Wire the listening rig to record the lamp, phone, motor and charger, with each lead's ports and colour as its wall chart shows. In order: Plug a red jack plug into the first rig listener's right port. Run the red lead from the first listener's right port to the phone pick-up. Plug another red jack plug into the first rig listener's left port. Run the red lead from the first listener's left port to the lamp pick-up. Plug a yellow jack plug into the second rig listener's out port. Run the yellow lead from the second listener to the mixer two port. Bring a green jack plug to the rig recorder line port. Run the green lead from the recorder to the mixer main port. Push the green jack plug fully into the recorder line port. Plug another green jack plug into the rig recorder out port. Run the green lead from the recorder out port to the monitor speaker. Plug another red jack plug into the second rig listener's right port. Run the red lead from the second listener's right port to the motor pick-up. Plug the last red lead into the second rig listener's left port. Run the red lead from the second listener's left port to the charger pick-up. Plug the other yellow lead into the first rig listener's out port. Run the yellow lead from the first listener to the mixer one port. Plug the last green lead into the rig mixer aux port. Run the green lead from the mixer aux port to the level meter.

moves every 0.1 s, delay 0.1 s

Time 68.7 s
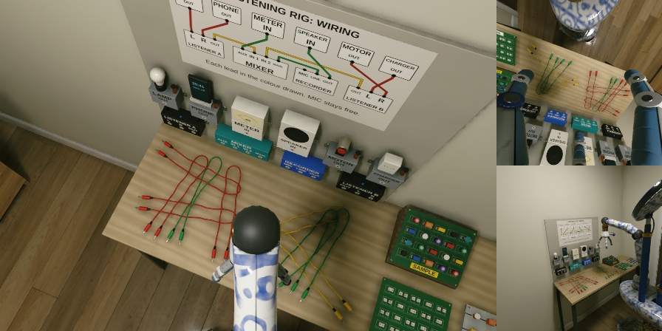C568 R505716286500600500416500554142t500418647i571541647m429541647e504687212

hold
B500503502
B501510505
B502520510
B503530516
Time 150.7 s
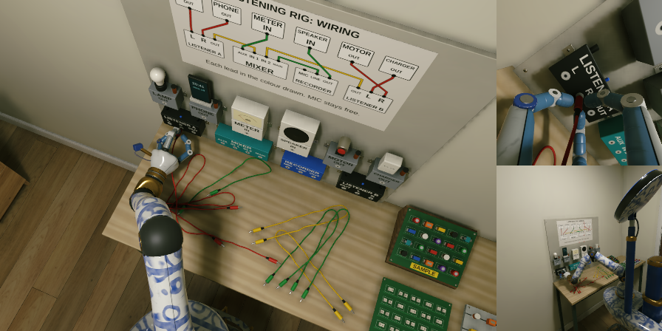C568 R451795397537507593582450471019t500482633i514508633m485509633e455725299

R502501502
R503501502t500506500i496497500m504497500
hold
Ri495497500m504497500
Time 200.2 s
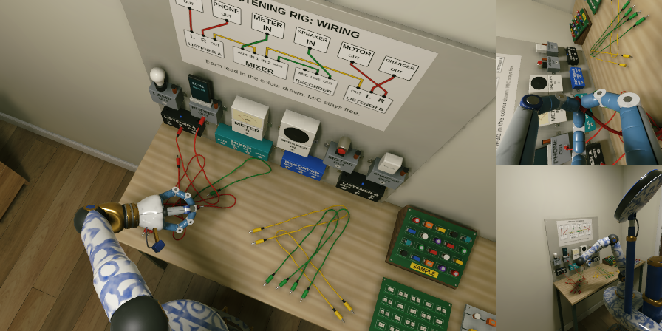C568 R470752324590534526460589523007t500492629i513505632m489506632e456690254

R490443505506479476500
R491443505506479476500m515495488
R492442505506479476500
R491439505506479477500i483497487
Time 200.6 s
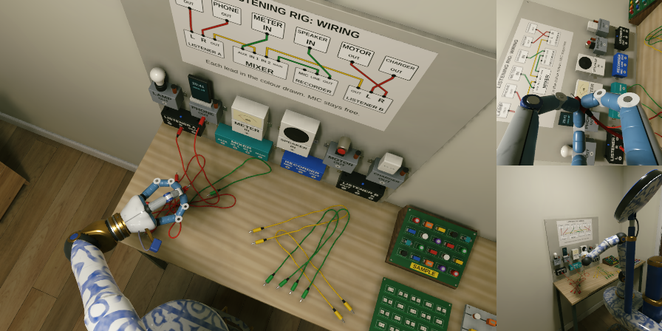C568 R466726328583500556486597522007t500492629i512505632m489506632e457687238

R491438506505480478500
R491439506505481479500t500500501e503503451
R491440506504483482500
R491442505504486485500
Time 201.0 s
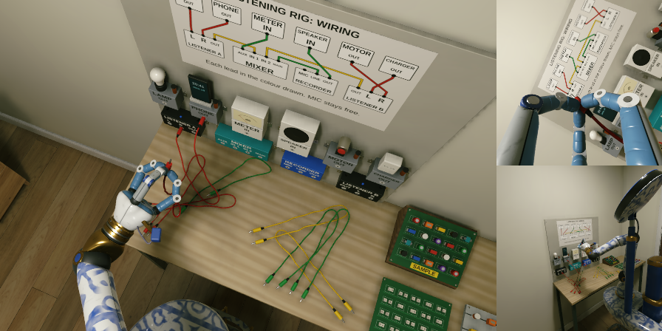C568 R462699331559473576508596528007t500492629i512505632m489507632e459687218

R492445505503489489500
R493452505501493493500t500500502m515494487
R494457505501497496500
R494461505i483498487
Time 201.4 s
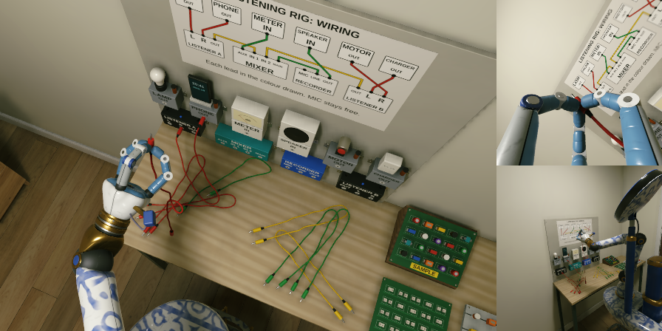C568 R458676334545463582517593532007t500491630i512505632m489506632e460689207

R495466504m515495487
R495470503t500500501
R496473503
R497476503
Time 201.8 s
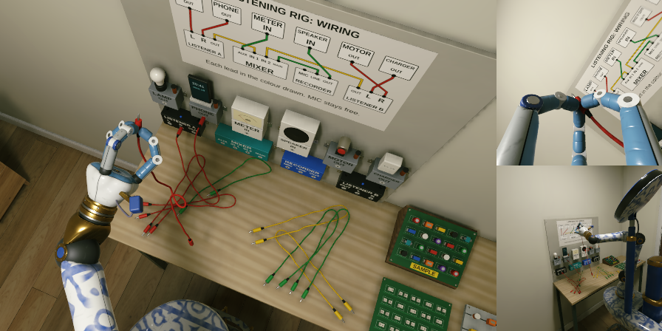C568 R455661335544463582518593533007t500491630i512505632m489506632e460688209

R497478502
R497481502
R497484502t500500501
R498485502
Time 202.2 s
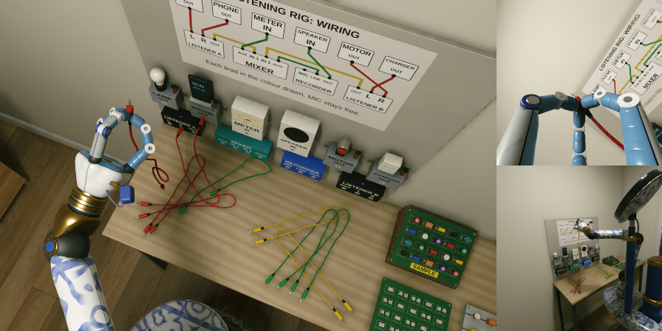C568 R454651337544463582518593533008t500491631i512505631m489506632e460688212

R498487501
R498489501
R498489501i482498486
R498489501
